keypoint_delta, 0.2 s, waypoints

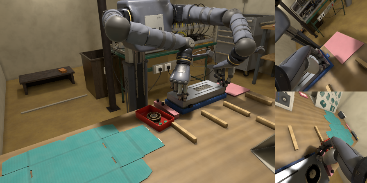R 176 391 760, 0 100 0, -36 0 -93, 9, tips 15 33 125, 24 58 126, 6 57 125, -10 43 56, -22 42 51. L 397 390 887, 0 100 0, 30 0 -95, 10, tips 16 -32 124, 24 -58 126, 7 -56 125, -10 -43 56, -22 -42 51. Base. Camera 468, -2 43 90, 100 4 0

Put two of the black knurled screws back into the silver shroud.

R500499500486499515512499485t500494499i499507499m500507500r500497503l500500503 L500499500519500498481500502t499503500i500492500m500491500r500500504l501503503 B500500500
